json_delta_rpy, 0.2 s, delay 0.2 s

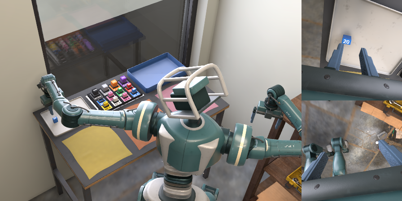R 327 -321 153, 0 1 -100, -1 -100 -1, 110. L 122 729 83, 1 -1 -100, 83 -56 2, 35. Base. Camera -1021 -112 1493, 69 19 -70, 30 -95 3

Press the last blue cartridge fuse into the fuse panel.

{"left": {"position": {"x": -0.2, "y": 0.2, "z": -3.9}}}
